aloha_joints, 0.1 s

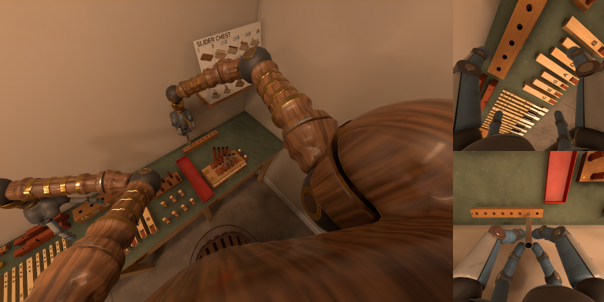R joints 17 92 -122 73 99 -57 -4, 806 -67 977, 8 2 -100, 53 84 6, 25, tips 0 -22 179, 23 0 179, 0 23 179, -22 0 179. L joints -22 50 84 108 -52 -105 12, 536 542 980, 0 0 -100, 0 -100 0, 195, tips 0 110 179, 110 0 179, 0 -110 179, -110 0 179. Torso joints 484. Base. Head -25 56. Camera 103 -29 1716, 50 -24 -83, -42 -91 0
[-0.376, 0.878, 1.468, 1.876, -0.915, -1.841, 0.201, 1.00, 0.000, 0.110, 0.179, 0.110, 0.000, 0.179, 0.000, -0.110, 0.179, -0.110, 0.000, 0.179, 0.289, 1.608, -2.122, 1.266, 1.723, -0.992, -0.061, 0.13, 0.000, -0.022, 0.179, 0.023, 0.000, 0.179, 0.000, 0.023, 0.179, -0.022, 0.000, 0.179, 0.484, 0.000, 0.000, 0.000, -0.438, 0.980]

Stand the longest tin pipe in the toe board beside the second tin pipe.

[-0.376, 0.878, 1.468, 1.876, -0.915, -1.841, 0.201, 1.00, 0.000, 0.110, 0.179, 0.110, 0.000, 0.179, 0.000, -0.110, 0.179, -0.110, 0.000, 0.179, 0.289, 1.609, -2.122, 1.267, 1.722, -0.992, -0.060, 0.10, 0.000, -0.018, 0.179, 0.019, 0.000, 0.179, 0.000, 0.020, 0.179, -0.018, 0.000, 0.179, 0.484, 0.000, 0.000, 0.000, -0.435, 0.980]
